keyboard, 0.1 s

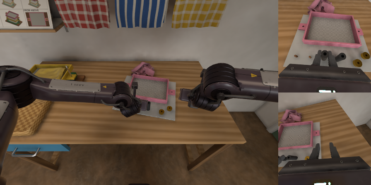R 234 431 380, 17 71 68, 97 -1 -23, 32. L -2 531 423, 15 71 69, 98 0 -22, 21. Base. Head 0 47. Camera 593, 0 73 68, 100 0 0

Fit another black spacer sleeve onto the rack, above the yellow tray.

L> r5 x21
